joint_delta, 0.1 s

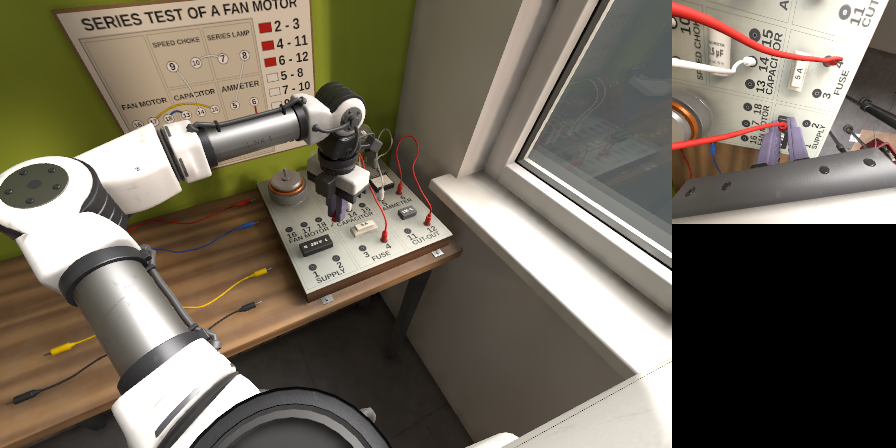R joints -32 103 86 111 -104 -90 -19, 656 -186 119, 0 2 -100, -87 -50 -1, 11. Torso joints 577. Base. Camera 244 -28 567, 63 -24 -74, -35 -94 0

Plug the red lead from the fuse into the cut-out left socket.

R518522473568539589257489 B500500500
